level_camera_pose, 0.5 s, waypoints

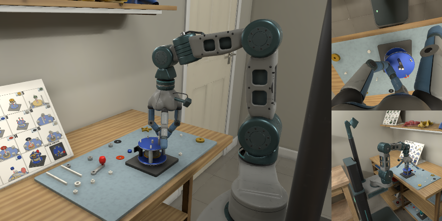R 4 394 910, 0 100 1, -100 0 0, 0, tips 0 -7 158, 123 0 139, 0 9 158, -123 0 139. Base. Camera 507, 1 32 95, 100 -2 0
R501598478500600501400500500000t500500500i500500500m500500500r500500500 B500500500

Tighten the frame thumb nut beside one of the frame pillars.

R501599477500600500465500594000t500515490i487500510m500477485r513500510
